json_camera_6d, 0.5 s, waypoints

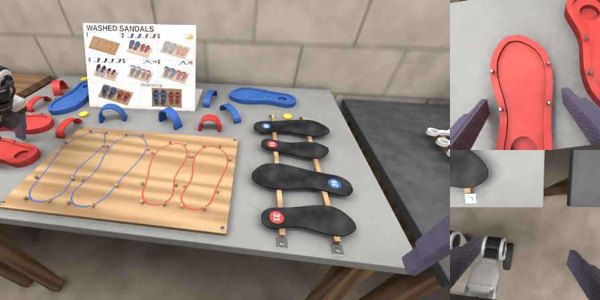R 332 172 291, 0 75 66, 96 18 -20, 128. L -650 -6 636, -50 61 62, 12 -66 75, 108. Base. Camera 441, 0 -75 -66
{"right": {"position": [0.332, 0.172, 0.291], "rotation": [0.264, -0.638, 0.723, 0.964, 0.176, -0.198], "gripper": 0.128}, "left": {"position": [-0.650, -0.006, 0.636], "rotation": [-0.859, -0.444, -0.253, 0.119, -0.656, 0.745], "gripper": 0.108}, "base": [0.000, 0.000, 0.000]}

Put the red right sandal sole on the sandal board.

{"right": {"position": [0.332, 0.172, 0.291], "rotation": [0.264, -0.637, 0.724, 0.964, 0.176, -0.197], "gripper": 0.128}, "left": {"position": [-0.650, -0.003, 0.639], "rotation": [-0.859, -0.444, -0.254, 0.120, -0.657, 0.744], "gripper": 0.068}, "base": [0.000, 0.000, 0.000]}
